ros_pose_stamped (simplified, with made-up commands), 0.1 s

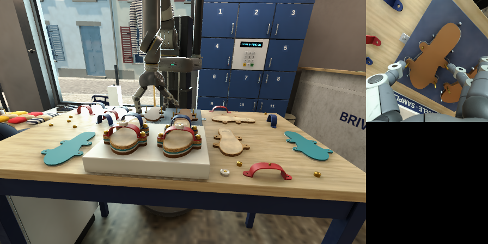R 413 90 53, -5 -7 -100, -78 63 0, 103, tips 0 -64 176, 30 121 160, 0 62 178, -30 122 159. Base. Camera 1089 499 284, -88 -32 -36, -35 93 3
pose: {position: {x: 0.4130, y: 0.0905, z: 0.0529}, orientation: {x: 0.431, y: -0.901, z: 0.018, w: 0.038}}
gripper: {position: 0.1028}
thumb: {thumb_x: 0.0000, thumb_y: -0.0644, thumb_z: 0.1757}
index: {index_x: 0.0303, index_y: 0.1213, index_z: 0.1599}
middle: {middle_x: 0.0000, middle_y: 0.0617, middle_z: 0.1778}
ring: {ring_x: -0.0303, ring_y: 0.1222, ring_z: 0.1592}
base: {forward: 0.0000, left: 0.0000, turn_left: 0.000}

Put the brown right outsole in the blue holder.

pose: {position: {x: 0.4122, y: 0.0887, z: 0.0474}, orientation: {x: 0.431, y: -0.901, z: 0.018, w: 0.037}}
gripper: {position: 0.0999}
thumb: {thumb_x: 0.0000, thumb_y: -0.0630, thumb_z: 0.1757}
index: {index_x: 0.0303, index_y: 0.1214, index_z: 0.1598}
middle: {middle_x: 0.0000, middle_y: 0.0600, middle_z: 0.1779}
ring: {ring_x: -0.0303, ring_y: 0.1216, ring_z: 0.1597}
